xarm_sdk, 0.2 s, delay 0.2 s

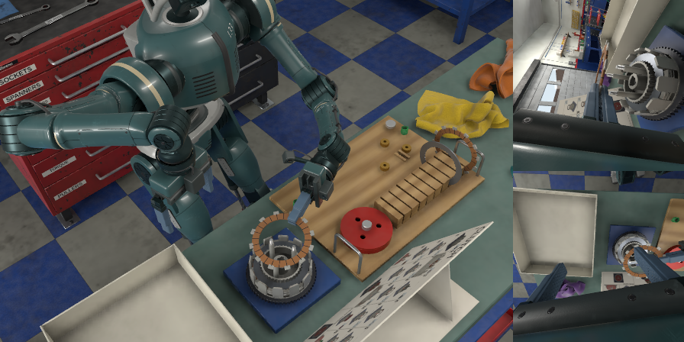R 360 -389 1187, 0 0 -100, 0 100 0, 110. L 482 -204 1029, 10 -98 -16, -1 16 -99, 2. Base. Camera 902 -828 2032, -43 51 -74, 81 59 -6
right.set_servo_cartesian([360.3, -389.5, 1186.8, 179.9, 0.0, 180.0])
right.set_gripper_position(850)
left.set_servo_cartesian([482.2, -203.8, 1029.0, -99.1, 0.6, -174.4])
left.set_gripper_position(17)
base.move(0.0, 0.0, 0.0)

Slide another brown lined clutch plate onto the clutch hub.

right.set_servo_cartesian([360.3, -389.1, 1187.0, 179.9, 0.0, 180.0])
left.set_servo_cartesian([480.9, -211.2, 1018.8, -98.1, 0.2, -174.3])
left.set_gripper_position(4)
base.move(0.0, 0.1, 0.0)
